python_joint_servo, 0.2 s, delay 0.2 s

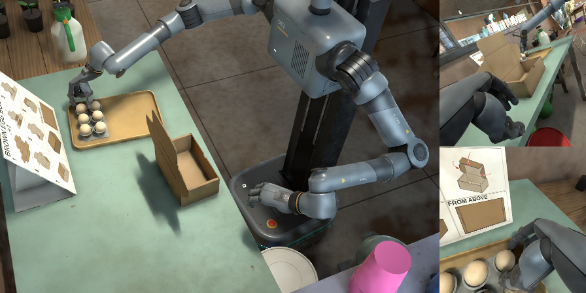R joints 48 48 -50 60 48 -56 89, 744 -384 835, 18 39 -90, 55 -80 -23, 28, tips 17 16 124, 26 77 125, 6 44 75, -13 41 66. L joints -23 49 20 123 102 -68 -44, 408 315 891, 6 -38 -92, -62 71 -33, 31, tips 17 -23 124, 26 -71 125, 6 -70 124, -15 -71 121. Torso joints 645. Base. Camera 962 914 2080, -35 -54 -76, -87 49 4
right.servo_j([0.834, 0.846, -0.868, 1.054, 0.844, -0.971, 1.553])
right.gripper.move(0.028)
right.move_thumb(0.017, 0.016, 0.124)
right.move_index(0.026, 0.077, 0.125)
right.move_middle(0.006, 0.044, 0.075)
right.move_ring(-0.013, 0.041, 0.066)
left.servo_j([-0.409, 0.856, 0.350, 2.141, 1.778, -1.189, -0.767])
left.gripper.move(0.031)
left.move_thumb(0.017, -0.023, 0.124)
left.move_index(0.026, -0.071, 0.125)
left.move_middle(0.006, -0.070, 0.124)
left.move_ring(-0.015, -0.071, 0.121)
torso.move(0.645)
base.move(0.000, 0.000, 0.000)

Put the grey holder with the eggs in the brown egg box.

right.servo_j([0.853, 0.910, -0.821, 1.156, 0.867, -1.070, 1.552])
right.move_index(0.027, 0.077, 0.125)
right.move_middle(0.006, 0.043, 0.075)
right.move_ring(-0.013, 0.041, 0.067)
left.move_thumb(0.017, -0.024, 0.123)
